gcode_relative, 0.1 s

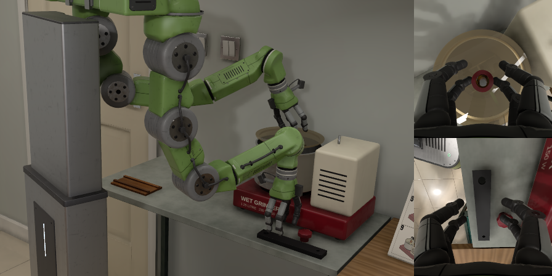R 454 -231 59, 0 0 -100, 95 30 0, 67, tips 19 -41 147, 18 41 146, -18 42 146, -18 -42 146. L 657 -51 278, 44 -10 -89, -21 -98 1, 56, tips 19 36 146, 18 -36 146, -18 -28 148, -18 27 148. Base. Camera -639 -1288 784, 58 76 -30, 80 -60 3

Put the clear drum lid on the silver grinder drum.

T2 G91 G1 X0.2 Y0.4 Z-7.7 A0.0 B0.0 C0.0 S56.2
